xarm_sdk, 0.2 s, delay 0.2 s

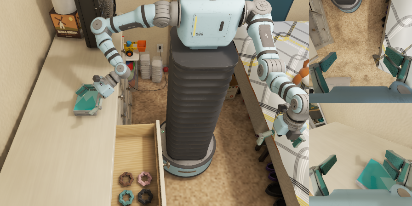R 328 -569 298, 48 -77 -42, -83 -56 7, 120. L 552 212 315, 0 0 -100, 0 100 0, 120. Camera 1007 -251 1087, -65 0 -76, 1 100 -1
right.set_servo_cartesian([328.3, -568.7, 297.9, 170.6, -65.0, -47.5])
right.set_gripper_position(850)
left.set_servo_cartesian([551.7, 212.0, 314.6, 180.0, -0.1, -180.0])
left.set_gripper_position(850)

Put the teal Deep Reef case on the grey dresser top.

right.set_servo_cartesian([299.9, -566.9, 299.1, 165.1, -64.5, -48.5])
left.set_servo_cartesian([551.8, 211.9, 314.6, 180.0, 0.0, -180.0])
